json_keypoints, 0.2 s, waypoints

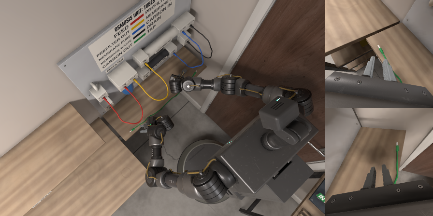R 631 -137 916, 35 -58 -73, -86 -51 0, 18. L 513 285 927, 44 52 -73, 76 -65 0, 23. Base. Camera 195 398 2321, 23 -20 -95, -64 -77 1
{"right": {"points": [589.4, -66.6, 1004.4, 647.6, -127.0, 916.5, 614.7, -146.6, 916.5]}, "left": {"points": [459.4, 222.4, 1014.0, 529.2, 271.0, 926.7, 496.2, 298.9, 926.5]}, "base": [0.0, 0.0, 0.000]}

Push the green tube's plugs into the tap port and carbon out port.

{"right": {"points": [602.4, -102.7, 995.2, 652.7, -169.8, 907.3, 617.7, -185.2, 907.3]}, "left": {"points": [483.9, 218.3, 1007.8, 546.3, 276.1, 920.5, 509.7, 299.2, 920.3]}, "base": [0.1, 0.0, 0.000]}
